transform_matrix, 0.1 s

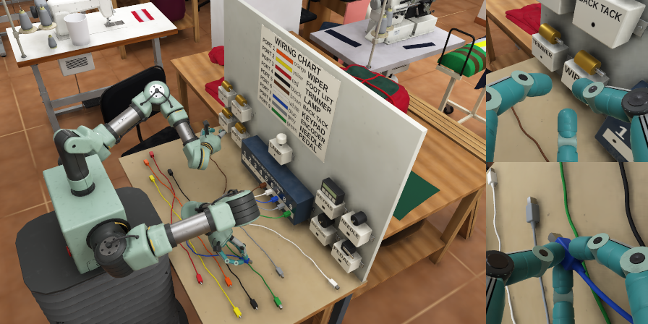R 440 -242 56, 45 -65 -62, -39 48 -79, 9, tips 0 -11 145, 14 3 144, -12 3 143. L 594 234 224, 69 68 -25, 66 -43 62, 24, tips 0 14 146, 20 -12 146, -20 -11 146. Base. Camera -12 -955 1287, 39 63 -68, 86 -51 2
right matrix: -0.805 -0.389 0.448 0.440 -0.592 0.482 -0.646 -0.242 0.035 -0.785 -0.618 0.056; gripper: 0.009; thumb: 0.000 -0.011 0.145; index: 0.014 0.003 0.144; middle: -0.012 0.003 0.143
left matrix: -0.310 0.657 0.688 0.594 0.590 -0.434 0.681 0.234 0.746 0.616 -0.253 0.224; gripper: 0.024; thumb: 0.000 0.014 0.146; index: 0.020 -0.012 0.146; middle: -0.020 -0.011 0.146
base: 0.000 0.000 0.000

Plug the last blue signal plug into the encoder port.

right matrix: -0.742 -0.496 0.450 0.448 -0.641 0.328 -0.694 -0.246 0.197 -0.804 -0.561 0.110; gripper: 0.000; thumb: 0.000 -0.004 0.142; index: -0.008 -0.003 0.132; middle: 0.009 -0.002 0.131
left matrix: -0.309 0.657 0.688 0.593 0.591 -0.434 0.680 0.234 0.745 0.617 -0.254 0.224; index: 0.020 -0.011 0.146; middle: -0.019 -0.011 0.146
